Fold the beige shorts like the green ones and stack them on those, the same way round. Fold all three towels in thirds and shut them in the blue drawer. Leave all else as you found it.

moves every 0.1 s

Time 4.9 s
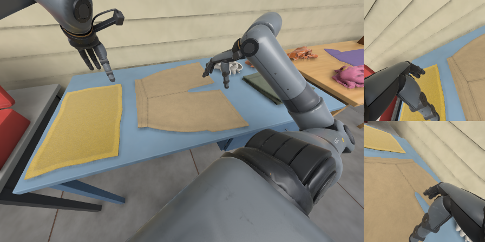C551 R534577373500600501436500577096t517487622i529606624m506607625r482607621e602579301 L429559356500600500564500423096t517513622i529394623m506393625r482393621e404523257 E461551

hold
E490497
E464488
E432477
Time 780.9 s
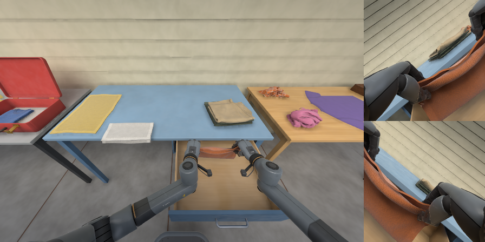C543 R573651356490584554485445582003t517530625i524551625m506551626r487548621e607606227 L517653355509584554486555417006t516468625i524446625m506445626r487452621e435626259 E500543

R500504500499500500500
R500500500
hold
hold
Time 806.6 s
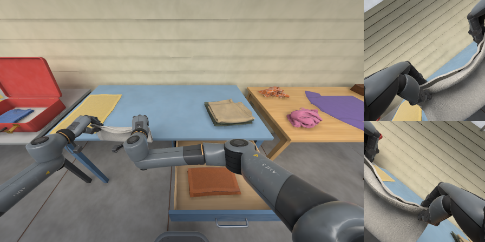C543 R445614364489579560486439578004t516532625i524550625m506554626r487548621e544589306 L389616363510579561487562422005t517470625i524448625m506447626r487452621e376584229 E500543

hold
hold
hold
R508499496498500500500 L508499496498500500500
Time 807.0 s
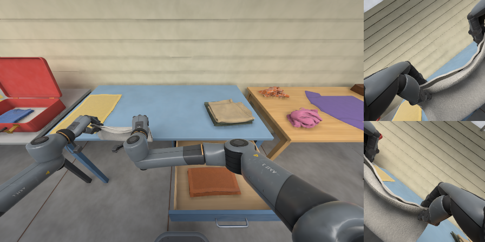C543 R445614364489579560486439578004t516532625i524550625m506554626r487548621e544589306 L389616363510579561487562422005t517470625i524448625m506447626r487452621e376584229 E500543

R516499492497500500500 L517499492497500501500
R526498487496500500500 L527498487496500501500
R534498484495500499500 L534498483495500501500t504464485
R537498483495500499500e536502498 L537498482494500501500
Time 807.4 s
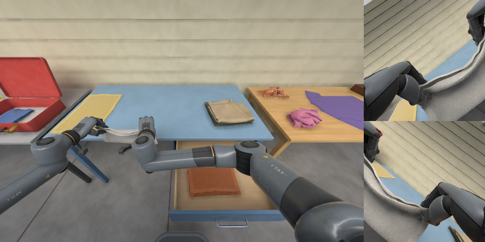C543 R455614359489582556485443581004t516532625i524550625m506554626r487548621e555591306 L399616358509582556487557419005t517470625i524448625m506447626r487452621e374576227 E500543

R538499484494500499500e537499497 L538499484494500501500
R538499486494500498500e536499494 L538499487494501501500
R538499488494500498500e536499492 L539499488494501501500
R539499491494500499500e536497491 L540499491494500501500
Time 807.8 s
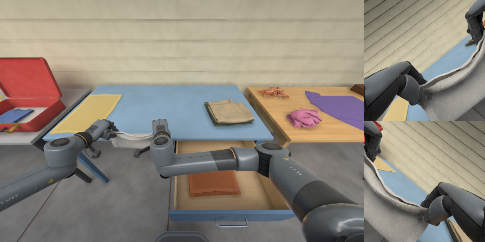C543 R472614353490587549484450585004t516532625i524550625m506554626r487548621e571591303 L416615352508587549486550415005t517470625i524449625m506448625r487452621e371563230 E500543

R540500494494500499500e537496489 L540500494494500501500
R540499497496500499500e536493487 L539499496495500501500
R541500499497500499500e537492484 L539499498497500501500
R541500499497500499500e537490482 L540499498498500501500
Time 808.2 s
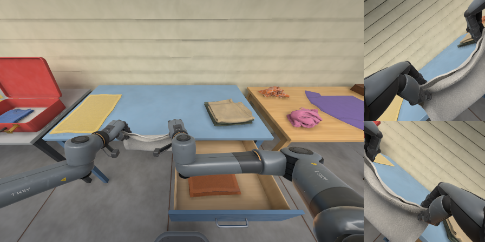C543 R489613351491590543483456588004t516532625i524550625m506554626r487548621e588588297 L433615350507590544486544411005t517470625i524449625m506448625r487452621e370559241 E500543

R540500499e536488480 L541500498498501500500
R540500499498501499500e535487478 L541499498498501500500
R541500499498501499500e534484476 L541500499498500501500m500511495
R541501499498500500500e534480474 L541500499498500501500
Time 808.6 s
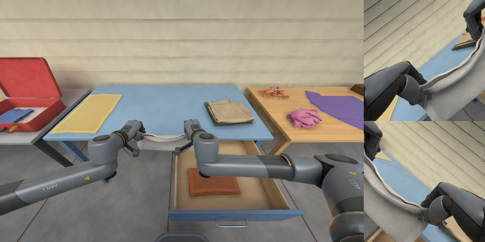C543 R507614351492591541483459590004t516532625i524550625m506554626r487548621e603583288 L451616350506591541486542410005t517470625i524449625m506448625r487452621e373573252 E500543

R541501500497500500500 L541500499498501500500
R541501499 L541500499498500500500
R541500499498500499500 L540500500497500501500t504463485
R541501500498500499500 L540500499i498519491
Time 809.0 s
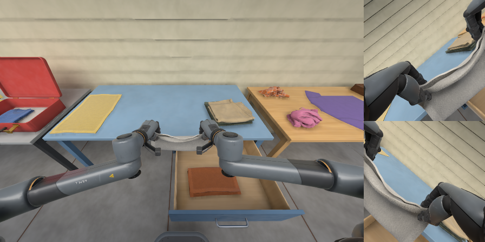C543 R525614351493592538483462591004t516532625i524550625m506554626r487548621e616573275 L469616350506592538485538409005t517470625i524449625m506448625r487452621e382587266 E500543

R540501500497500499500e519468471 L540501499498500500500e528520531
R541501500e516465471 L540501500498500500500m500511494
R541501500498500500500 L540501501497500500500
R540503500497500500500 L540502500497500500500
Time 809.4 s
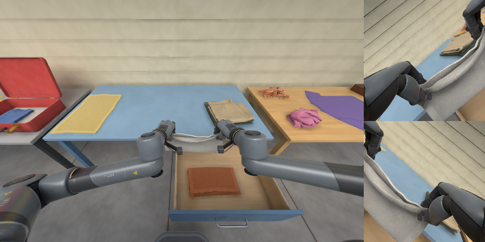C543 R542615351493594535483465592004t516532625i524550625m506554626r487548621e624559262 L486617350505594535485535408005t517470625i524449625m506448625r487452621e396595279 E500543

R540505500497500499500 L539504500497501501500
R539509500497500499500 L538509500497501501500
R537514500497500499500 L537514500497500500500e533509517
R536518501497500499500 L535519501497500500500e531508514
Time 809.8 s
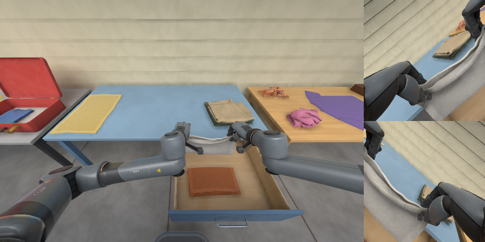C543 R559619351494595530482469593004t516532625i524550625m506554626r487548621e625549253 L503621350505595531485531406005t517470625i524449625m506448625r487453621e411601288 E500543

R533523501496500499500 L532522501497500501500m500511495e529508509
R527529500496500500500 L526528501496500501500e524508504
R519533500496500499500 L519533501496500500500e517508500
R511537499495500499500 L510537500496500500500e510509496
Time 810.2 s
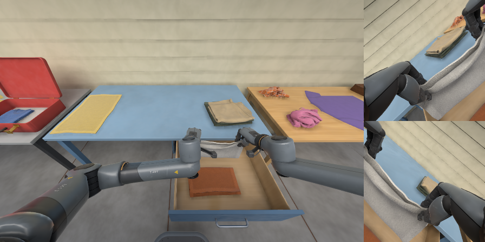C543 R571631351495597525482475595004t516531625i524550625m506553626r487548621e625550252 L515633350503597525484526405005t517471625i524449625m506449625r487453621e422604291 E500543

R505539499495500499500 L504539500495500500500e506509494
R502540499496500499500 L501541500495500500500e504508493
R501538499496500499500 L501539500496501500500e504507494
R501531499497500499500 L500532499497501501500e503506495
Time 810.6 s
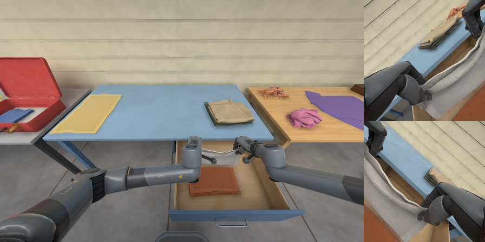C543 R573648351496598518482481596004t516531625i524550625m506553626r487548621e625562255 L517650350503598519484519403005t517471625i524449625m506449625r487453621e425608289 E500543

R500522499 L499523500498500500500e502505496
R500511499 L499511500
R500503500499500500500 L499503499499500500500
hold
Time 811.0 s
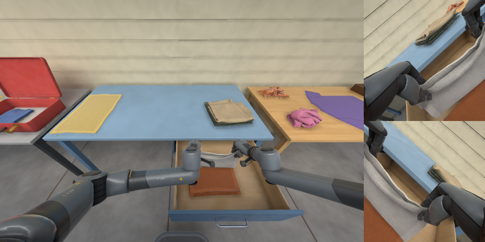C543 R573654350496599517482483597004t516531625i524550625m506553626r487548621e624566256 L517656350503598517484517403005t517471625i524450625m506449625r487453621e426609287 E500543

R500499500
hold
hold
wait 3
R500504500 L500504500
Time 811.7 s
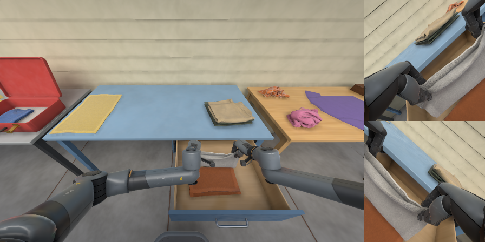C543 R573654350496599516482483597004t516531625i524550625m506553626r487548621e624566257 L517656350503599517484517403005t517471625i524450625m506449625r487453621e426609287 E500543

R500509500 L499509500
R499514499499500499500 L499514500499500500500
R499517498498500499500 L499517499498500500500
R500517495497500499500 L499518496496500501500
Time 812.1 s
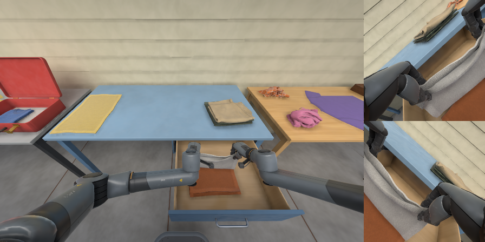C543 R572660350497599515482485597004t516531625i524550625m506553626r487548621e624570257 L516662350503599516484516403005t517471625i524450625m506449625r487453621e426610286 E500543

R500516492495500499500 L500516492495500501500
R500514488494500499500e499498505 L500514489495500501500
R500513487495500499500e500497503 L500513486495500501500
R500512485495500499500 L500513485494500501500
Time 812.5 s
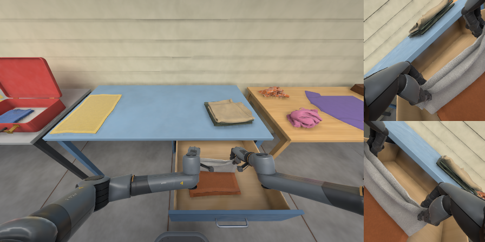C543 R572667345498600508482492598004t516531625i524550625m506553626r487548621e623571259 L516668345501600509484509402005t516471625i524450625m506449625r487453621e427612284 E500543

R500512485495500499500 L500512485495500501500e500502498
R500511485495500499500 L500511485495500501500
R500512485495500499500m500488494 L499512486495500501500
R500512485496500499500 L500512486495501501500
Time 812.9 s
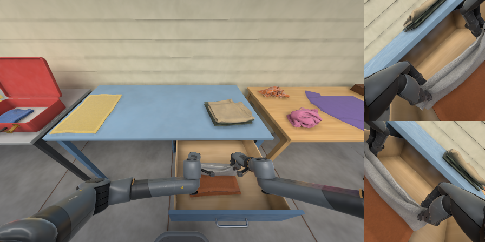C543 R572672339500600501482499598004t516531625i524550625m506553626r487548621e623571259 L517674338500600501484501401005t516471625i524450625m506450625r487453621e428613283 E500543

R500512486496500499500 L500513486496501501500
R500513486495500499500 L500514486496500501500
R500513487495500499500 L500513487495500501500
R500514487495500499500 L500513487494500501500
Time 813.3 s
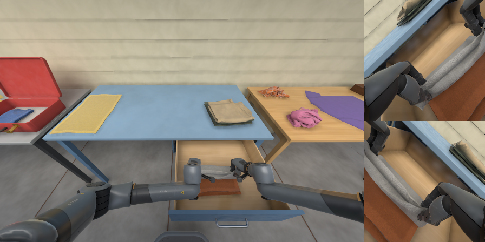C543 R572677333501600494482506598003t516531625i524550625m506553626r487548621e623572259 L517679332499600495484495401005t516471625i524450625m506450625r487453621e428615281 E500543

R500513487495500499500 L500513488495500501500
R500511490496500499500 L500511490496500501500
R500507493497500499500 L500508493497500501500
R500504496 L499504496498500500500
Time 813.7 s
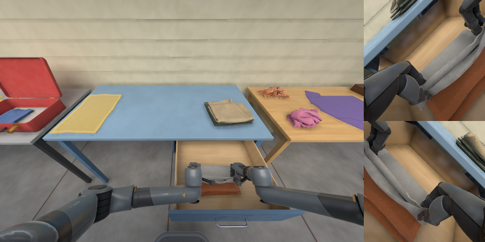C543 R573682328502599488482512598003t516531625i524550625m506553626r487548621e622574259 L517684327498599489484489402005t516472625i524450625m506450625r487453621e429616279 E500543

L499501499
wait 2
L500500500
hold
R500500499499500500500 L500500498499500501500
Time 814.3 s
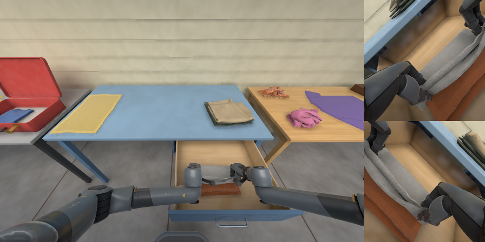C543 R572683327502599488482512598003t516531625i524550625m506553626r487548621e622574259 L517685327498599488484488402005t516472625i524450625m506450625r487453621e429616279 E500543

R500499496498500500500 L499499496498500501500
R501499494498499499500 L499499495498500500500
R501499494498499499500 L499499494497500500500e498498502
R501499494497500499500 L499499494497500501500
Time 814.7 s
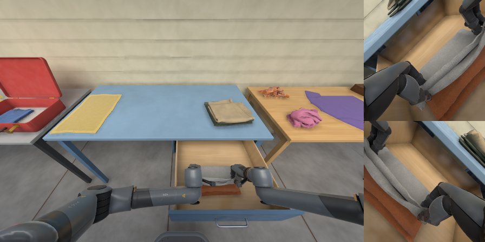C543 R573682325503599485482515597003t516531625i524550625m506553626r487548621e623572259 L517684325498599485484485402005t516472625i524450625m506450625r487453621e429616279 E500543

R501498494497500499500 L499499495497500501500
R501499496498500500500 L500499495
R501499498
hold
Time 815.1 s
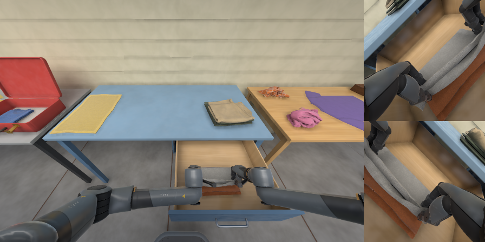C543 R573682324503598483482518597003t516531625i524550625m506553626r487548621e623571259 L517684323497599483484483403005t516472625i524450625m506450625r487453621e429616279 E500543

R500500500
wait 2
L499500500
hold
Rt504531488i499487494m500492496r500503501 Lt504466487i499513494m500505497r500496501
Rt502510497i501509502m500509500r499514502 Lt501487495i501492501m500489500r499486502
Rt501484499i503529501m500523500r497531502 Lt500512499i503471502m500470502r497468502
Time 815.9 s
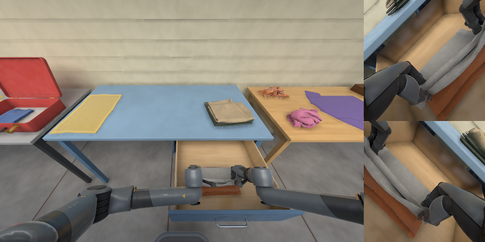C543 R573682324503598483482518597005t516532625i524552625m506555626r487552622e623571259 L517684323497599483484483403007t517471625i524448625m506447625r487448622e429616279 E500543

Rt501474499i503535500m500527500r497534500 Lt500523499i503469501m500468501r497467500
Rt500469499i503527498m500521499r498522499 Lt500529499i502474498m500476498r498478499
Rt500484499i501514498m500514499 Lt500516499i501485498m500487498
Rt500495499m500508499r499505498 Lt500505499i501493499m500495499r499494499
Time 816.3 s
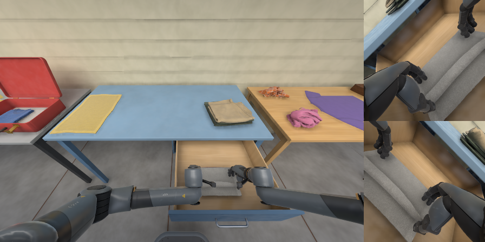C543 R573682324503598483482518597062t517506624i527586625m506583625r484583622e623571259 L516684323497598483484483403063t517494624i527415625m506415624r484417622e429616279 E500543

Rt500501500i500501500 Lt500499500i500498500
Rr500503499 Lr500497499
hold
hold
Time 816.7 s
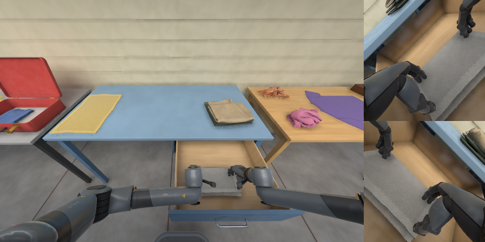C543 R573682324503598483482518597064t517506623i527587625m506587625r484587621e623571259 L516684323497598483484482403064t517494624i527413625m506413625r484413621e429616279 E500543

R500499499499500500500 L500499499499500500500
R500498498 L500498498
R500498498499500499500 L500498498499500500500
R500498497498500499500 L500498498498500500500
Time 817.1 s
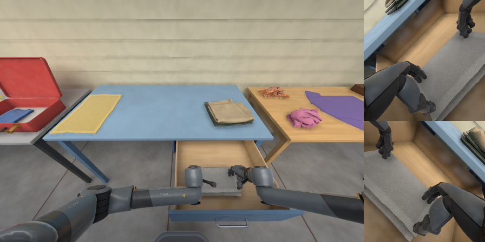C543 R573681323503598481482519596064t517506624i527587625m506587625r484587621e623570260 L517683323497598482484481403064t517494624i527413625m506413625r484413621e429616279 E500543

R500498498498500500500 L500498498
R500498499 L500498499499500501500
R500498498499500500500 L500498498499500501500
R500498498498500499500 L500498498498500500500
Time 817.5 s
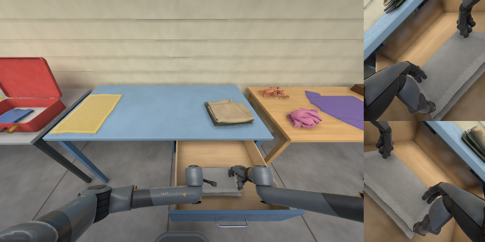C543 R573681322503598479482521596064t517506624i527587625m506587625r484587621e623569260 L517683322496598479485479403064t517494624i527413625m506413625r484413621e429616279 E500543

R499498498 L500498498
R499498498498500500500 L500498498499500500500
L500498498499500500500
R500498499499500500500 L500499499498500501500
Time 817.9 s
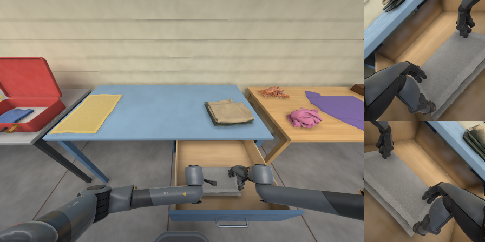C543 R573680321504597477482524595064t517506624i527587625m506587625r484587621e623568261 L517682321496597477485477404064t517494624i527413625m506413625r484413621e429616279 E500543

R500498498499500500500 L500499499
R500498498498500500500 L500498498499500500500
R500498498 L499498497498500500500
R500498499499500499500
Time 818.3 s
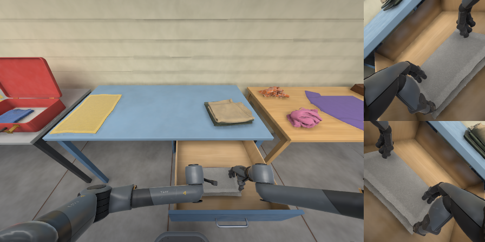C543 R573679320504597475482526595064t517506624i527587625m506587625r484587621e623567261 L516681320496597475485474405064t517494624i527413625m506413625r484413621e429616279 E500543

hold
hold
hold
R500498500 L500497500
R500492500e500490502 L500492500e500491501
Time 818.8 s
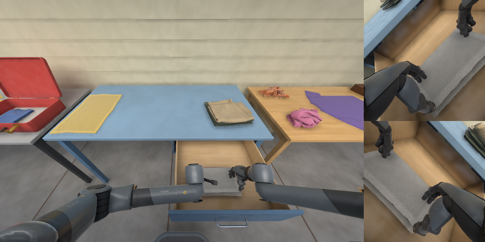C543 R573679320505596474482526595064t517506624i527587625m506587625r484587621e623567261 L516681320496597474485474405064t517494624i527413625m506413625r484413621e429616279 E500543

R500484500e500482502 L500484500e500482501
R500478500e500477501 L500478500e500478501
R499474499e501475499 L500473499e499478501
R500474500e501475499 L500474500e499479501
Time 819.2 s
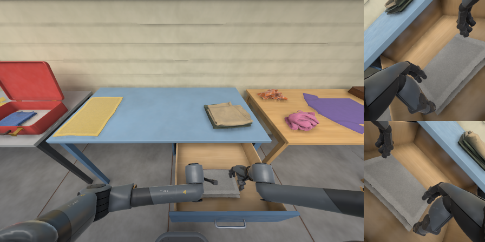C543 R573678320505596474482526595064t517506624i527587625m506587625r484587621e623565262 L516679320496597474485474405064t517494624i527413625m506413625r484413621e429616280 E500543

R500479500e500479500 L500480500e500480500
R500480500e500480500 L500480500e500480500
R500480500e500480500 L500480500e500480500
R499482499e500481500 L500482500e500481500
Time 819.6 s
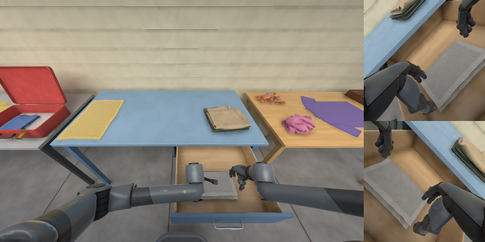C543 R573677320505596474482526595064t517506624i527587625m506587625r484587621e623565261 L517679320496597474485474405064t517494624i527413625m506413625r484413621e429616280 E500543

R499486499e499485501 L500486500e501481499
R500493500e499491501 L500493500e501487499
hold
hold
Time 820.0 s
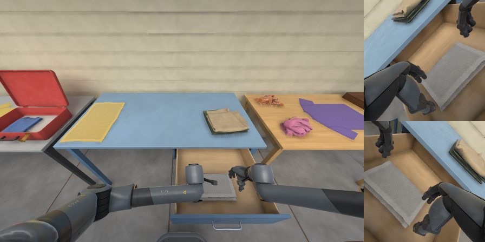C543 R573679320505596474482526595064t517506624i527587625m506587625r484587621e623566262 L517681320496597474485474405064t517494624i527413625m506413625r484413621e429616280 E500543

L500499500
hold
R499498500t500498500i500502500m500502500r500502500 L499498500t500503500i500497500m500498500r500497500
R497491503502500501500t500492500i501508500m500508500r499508500 L496491502503500500500t500508500i501492500m500492500r499492500
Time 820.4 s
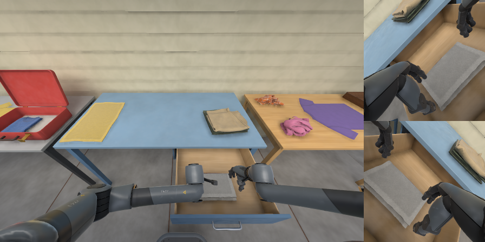C543 R573679320505596474482526595064t517506624i527587625m506588625r484587621e623566262 L516681320496597474485474405065t517494624i527413625m506412625r484412621e429616280 E500543

R494482506505500501500t500487500i501510500m500513500r499513500 L492482505505500499500t500513500i501487500m500487500r499487500
R488472509509500501500t500488500i501511500m500513500 L486472509508501498500t500513500i501487500m500487500
R481466512512500502500t500491499r499508500 L479465512511501498500r499492500
R475467514514500503500r500505500 L472466514514500498500
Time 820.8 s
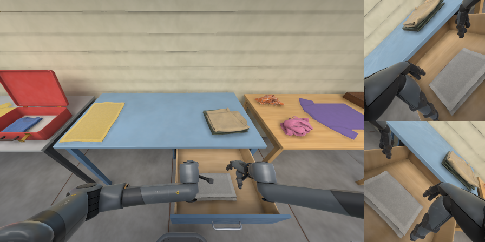C543 R567668324502599486482514597092t517492623i528600625m506602625r483600621e624563259 L510669324498599486483486402094t516508623i529397625m506398625r483399621e420613279 E500543

R471472515515500503500i500503500 L467473514515500497500e464487493
R466479516515500503500r500501500 L463479515515500497500e461485489
R462484515515500503500 L461484515515500497500e461484484
R459488514515500503500 L458488514515500497500e461483480
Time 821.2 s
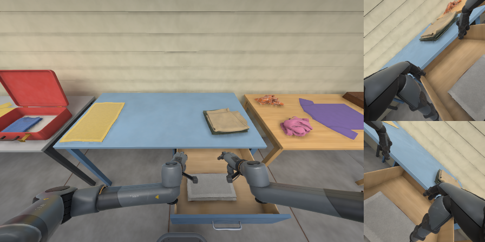C543 R553658332498600509482491598096t517491623i529603624m506603625r482603621e623569259 L495660331502600509483510402094t517509623i529399625m506397625r482397621e404608274 E500543

R457490514515500502500 L456491513515500498500e462482477
R455493512515500502500 L454493513514500498500e464480475
R456495511514500503500 L455496512513500497500e468479475
R464497509511500502500 L462498509511500498500e476482478
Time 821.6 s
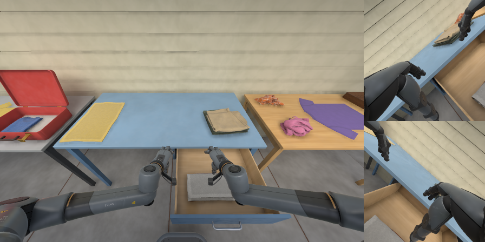C543 R534654338494595530483469594096t517490623i529603624m506603625r482603621e617585263 L476656337505595530484531406094t517509623i529399625m506397625r482397621e389599264 E500543

R472499506507500501500 L471500506508500499500e484487484
R485500503504500501500 L485501503
hold
L500500501
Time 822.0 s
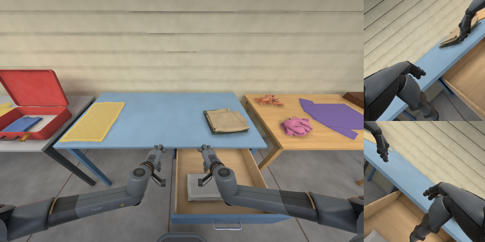C543 R527654340493593537483462591096t517490623i529603624m506603625r482603621e613591265 L469655339506593537484537409094t517509623i529399625m506397625r482397621e385595259 E500543

R501500500
hold
hold
B500500501
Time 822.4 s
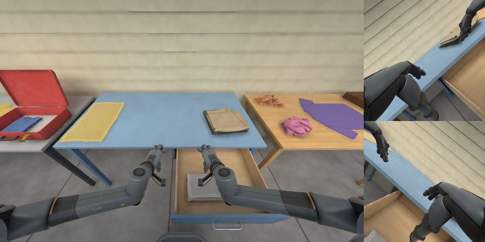C543 R527654340493593537483462591096t517490623i529603624m506603625r482603621e613591265 L468656339506593537484537409094t517509623i529399625m506397625r482397621e385595260 E500543

B500500506
B500500513
B500500521
B500500528
